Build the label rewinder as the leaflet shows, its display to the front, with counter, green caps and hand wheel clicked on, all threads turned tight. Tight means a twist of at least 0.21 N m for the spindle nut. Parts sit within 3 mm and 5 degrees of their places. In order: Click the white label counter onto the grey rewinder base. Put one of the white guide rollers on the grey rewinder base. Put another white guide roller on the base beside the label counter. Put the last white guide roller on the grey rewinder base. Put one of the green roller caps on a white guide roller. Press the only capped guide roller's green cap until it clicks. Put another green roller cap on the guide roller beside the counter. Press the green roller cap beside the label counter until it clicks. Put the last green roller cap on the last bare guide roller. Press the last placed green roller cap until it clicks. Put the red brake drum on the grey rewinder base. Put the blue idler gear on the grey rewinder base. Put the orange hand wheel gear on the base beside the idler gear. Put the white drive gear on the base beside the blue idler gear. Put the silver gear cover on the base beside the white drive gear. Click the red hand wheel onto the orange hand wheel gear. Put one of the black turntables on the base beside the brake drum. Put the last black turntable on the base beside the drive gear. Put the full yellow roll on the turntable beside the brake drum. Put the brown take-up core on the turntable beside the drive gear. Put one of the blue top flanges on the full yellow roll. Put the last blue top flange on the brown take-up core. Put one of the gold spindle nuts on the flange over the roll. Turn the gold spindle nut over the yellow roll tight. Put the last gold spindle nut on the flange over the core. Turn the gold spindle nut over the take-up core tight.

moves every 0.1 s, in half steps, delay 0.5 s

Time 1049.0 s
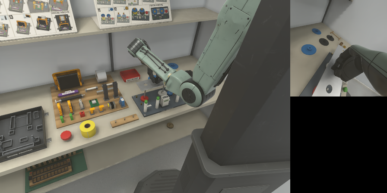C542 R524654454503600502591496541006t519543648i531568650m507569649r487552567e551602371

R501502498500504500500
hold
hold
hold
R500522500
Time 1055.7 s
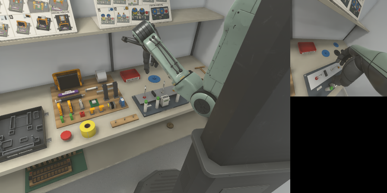C542 R515627444502600502551498586053t519521649i531592650m508592650r487548580e559604360

R500548500e502542497
R500546500e502542497
R500542500e501540498
R500538500e500540500
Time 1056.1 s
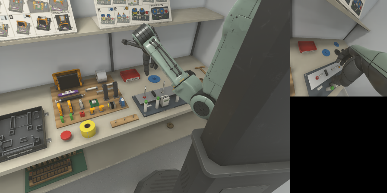C542 R515632444502600502551498586053t519521649i531592650m508592650r487548580e560610360

R500538500e500540500
R500540500e500540500
R500540500e501540498
R500538500e500540500
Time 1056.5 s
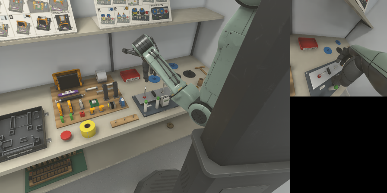C542 R515642444502600502551498586053t519521649i531592650m508592650r487548580e560617360

R500540500e500540500
R500540500e500540500
R500536500e500540500
R500536500e500540500
